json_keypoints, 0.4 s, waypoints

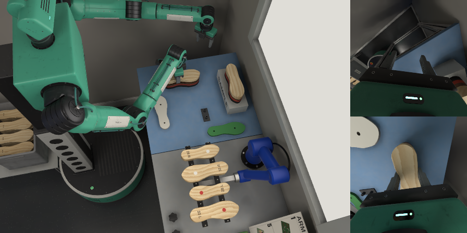R 553 108 72, 1 0 -100, 1 100 0, 48. L 744 275 101, 0 -1 -100, 70 -71 1, 66. Camera 345 -787 1547, 9 41 -91, 98 -22 0
{"right": {"points": [551.5, 107.2, 192.0, 552.7, 73.5, 71.9, 553.0, 141.8, 72.1]}, "left": {"points": [744.4, 276.3, 220.9, 774.6, 244.2, 101.2, 714.2, 305.9, 100.6]}}

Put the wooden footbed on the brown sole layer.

{"right": {"points": [552.2, 107.4, 190.5, 553.6, 78.6, 70.4, 553.9, 137.0, 70.6]}, "left": {"points": [744.1, 276.1, 221.0, 774.4, 244.2, 101.3, 713.9, 305.8, 100.7]}}
